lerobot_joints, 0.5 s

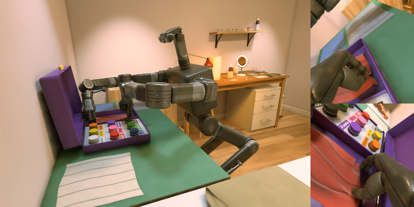R joints 101 23 -82 58 115 -73 -59, 638 -71 22, 0 1 -100, 1 100 1, 55, tips 18 12 124, 24 82 125, 6 82 125, -10 40 66, -22 39 59. L joints 114 28 -97 110 104 -47 -12, 428 -45 37, 0 -1 -100, 0 100 -1, 0, tips 16 -39 122, 24 -48 125, 5 -37 119, -10 -43 56, -22 -42 50. Torso joints 130. Base. Camera 588 983 440, -28 -91 -31, -95 31 -4
{"right_j1.pos": 101.1, "right_j2.pos": 23.0, "right_j3.pos": -82.1, "right_j4.pos": 57.9, "right_j5.pos": 115.4, "right_j6.pos": -72.8, "right_j7.pos": -58.9, "right_grip.pos": 58, "right_thumb_x.pos": 18.5, "right_thumb_y.pos": 11.8, "right_thumb_z.pos": 124.0, "right_index_x.pos": 23.5, "right_index_y.pos": 82.0, "right_index_z.pos": 125.1, "right_middle_x.pos": 6.0, "right_middle_y.pos": 82.1, "right_middle_z.pos": 125.5, "right_ring_x.pos": -9.9, "right_ring_y.pos": 40.2, "right_ring_z.pos": 66.0, "right_little_x.pos": -21.7, "right_little_y.pos": 39.4, "right_little_z.pos": 59.1, "left_j1.pos": 113.9, "left_j2.pos": 27.6, "left_j3.pos": -97.4, "left_j4.pos": 110.1, "left_j5.pos": 103.7, "left_j6.pos": -47.0, "left_j7.pos": -11.6, "left_grip.pos": 0, "left_thumb_x.pos": 15.5, "left_thumb_y.pos": -39.1, "left_thumb_z.pos": 122.1, "left_index_x.pos": 23.7, "left_index_y.pos": -47.9, "left_index_z.pos": 125.0, "left_middle_x.pos": 4.8, "left_middle_y.pos": -36.7, "left_middle_z.pos": 119.5, "left_ring_x.pos": -10.2, "left_ring_y.pos": -43.1, "left_ring_z.pos": 56.0, "left_little_x.pos": -21.8, "left_little_y.pos": -41.6, "left_little_z.pos": 50.5, "t1.pos": 130.3, "forward.pos": 0.0, "left.pos": 0.0, "turn_left.pos": 0.0}

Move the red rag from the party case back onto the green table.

{"right_j1.pos": 101.6, "right_j2.pos": 24.3, "right_j3.pos": -81.5, "right_j4.pos": 61.0, "right_j5.pos": 115.2, "right_j6.pos": -72.7, "right_j7.pos": -57.1, "right_grip.pos": 59, "right_thumb_x.pos": 10.3, "right_thumb_y.pos": 9.7, "right_thumb_z.pos": 124.0, "right_index_x.pos": 23.5, "right_index_y.pos": 82.1, "right_index_z.pos": 125.1, "right_middle_x.pos": 6.8, "right_middle_y.pos": 82.1, "right_middle_z.pos": 124.7, "right_ring_x.pos": -9.9, "right_ring_y.pos": 40.3, "right_ring_z.pos": 65.5, "right_little_x.pos": -21.5, "right_little_y.pos": 39.4, "right_little_z.pos": 59.1, "left_j1.pos": 113.4, "left_j2.pos": 27.1, "left_j3.pos": -97.1, "left_j4.pos": 108.6, "left_j5.pos": 104.2, "left_j6.pos": -47.5, "left_j7.pos": -12.8, "left_grip.pos": 0, "left_thumb_x.pos": 19.5, "left_thumb_y.pos": -66.7, "left_thumb_z.pos": 108.1, "left_index_x.pos": 17.8, "left_index_y.pos": -30.5, "left_index_z.pos": 116.3, "left_middle_x.pos": 3.9, "left_middle_y.pos": -31.5, "left_middle_z.pos": 115.7, "left_ring_x.pos": -10.6, "left_ring_y.pos": -42.5, "left_ring_z.pos": 55.8, "left_little_x.pos": -21.4, "left_little_y.pos": -41.6, "left_little_z.pos": 50.4, "t1.pos": 130.2, "forward.pos": -0.2, "left.pos": 0.2, "turn_left.pos": 0.0}
